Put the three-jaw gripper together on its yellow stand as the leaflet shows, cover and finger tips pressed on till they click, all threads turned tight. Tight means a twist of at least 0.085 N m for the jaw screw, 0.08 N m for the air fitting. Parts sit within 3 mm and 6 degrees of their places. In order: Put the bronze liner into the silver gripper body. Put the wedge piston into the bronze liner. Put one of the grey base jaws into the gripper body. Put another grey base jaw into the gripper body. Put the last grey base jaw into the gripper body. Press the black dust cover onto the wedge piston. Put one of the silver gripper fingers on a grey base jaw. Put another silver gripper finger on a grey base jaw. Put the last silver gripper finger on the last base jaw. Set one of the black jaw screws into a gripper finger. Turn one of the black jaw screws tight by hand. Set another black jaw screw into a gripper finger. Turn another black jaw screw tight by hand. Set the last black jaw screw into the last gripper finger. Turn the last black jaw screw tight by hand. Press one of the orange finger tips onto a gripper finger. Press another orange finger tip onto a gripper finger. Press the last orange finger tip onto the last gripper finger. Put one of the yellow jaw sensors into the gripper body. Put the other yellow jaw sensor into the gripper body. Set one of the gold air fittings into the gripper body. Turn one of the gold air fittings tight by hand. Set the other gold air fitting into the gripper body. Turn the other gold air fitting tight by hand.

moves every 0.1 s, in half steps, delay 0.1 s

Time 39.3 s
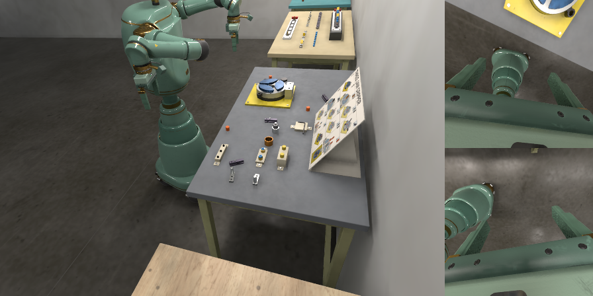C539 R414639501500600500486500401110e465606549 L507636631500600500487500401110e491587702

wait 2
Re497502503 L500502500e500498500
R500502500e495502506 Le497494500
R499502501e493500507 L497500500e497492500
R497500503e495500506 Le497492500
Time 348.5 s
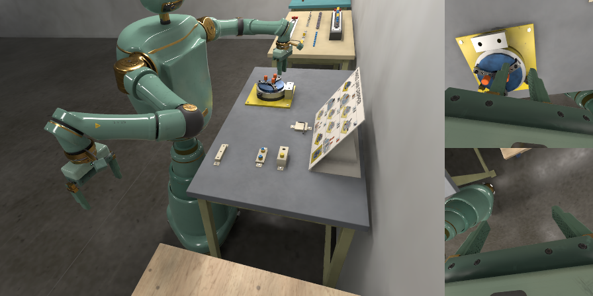C539 R404639378500600500455500411110e466606409 L563659586500600500435500424034e513612638

L493500464500494500500
L487502423500486500500
L484506393500480500500
L479510378500476500500
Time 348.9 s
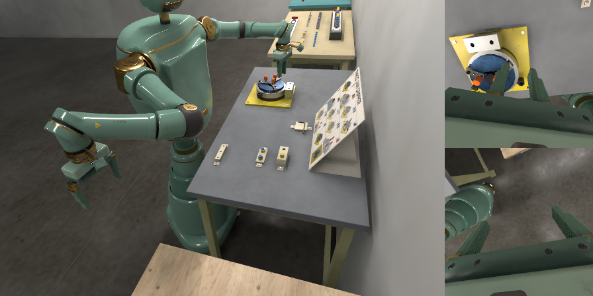C539 R404639378499600500455500410110e466606409 L561660575500600500441500420034e520619630

L478512374500472500500e556542413
L478514374500472500500e550540404
L478516374499472499500e545532400
L478518374497470500500e540524398
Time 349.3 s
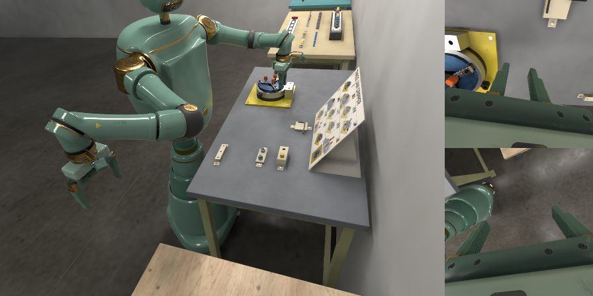C539 R404639378499600500455500410110e466606409 L558662551500600501456501410034e529625614

L479520375497468500500e531522393
L479522375499468499500e522520390
L478524376499468499500e514518388
L476524375497468500500e502516385
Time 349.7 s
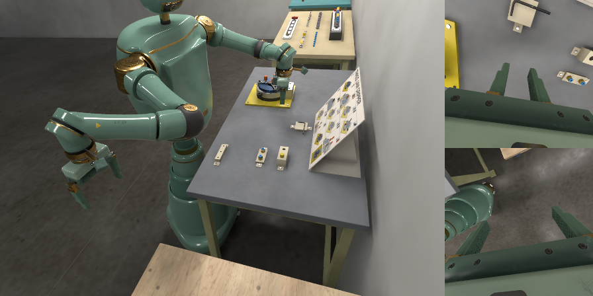C539 R404639378499600500455500410110e466606409 L554667523500600501478501403034e537630591

L478526376497468500500e492516384
L478528376497468500500e482514383
L478532376497468500500e471512384
L479532378497468500500e461506386
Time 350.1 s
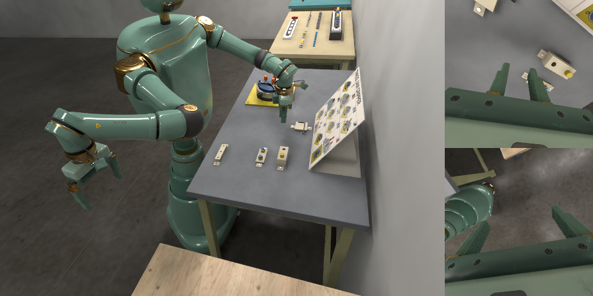C539 R404639378499600500455500410110e466606409 L550672495500600501502501400034e536632564

L480534389497468500500e456502394
L482536402497470500500
L485534421497476497500
L490528442497482497500
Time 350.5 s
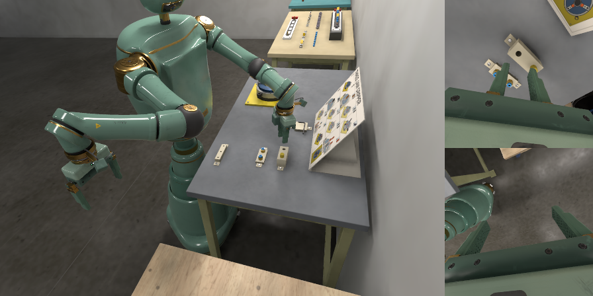C539 R404639378499600500455500410110e466606409 L546680470499600501525502403034e527631539

L496516472
L498506493
hold
hold
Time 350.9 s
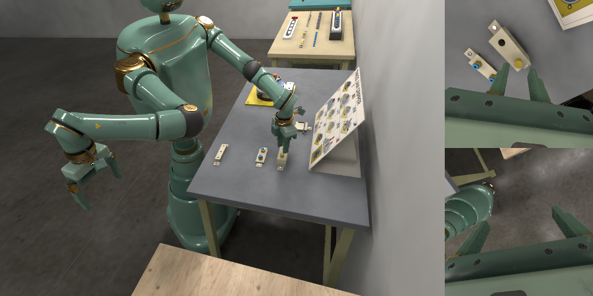C539 R404639378499600500455500410110e466606409 L544683462500600501533500406034e523630531

hold
hold
L499518501
L499534501
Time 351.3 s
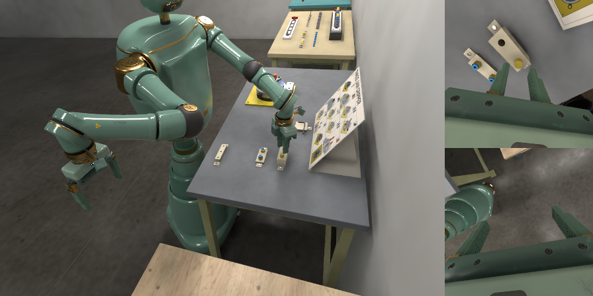C539 R404639378500600500455500410110e466606409 L544683462500600500533500406034e523630532

L499534499499498501500
L499528499
L499518501500500500500
L500510503
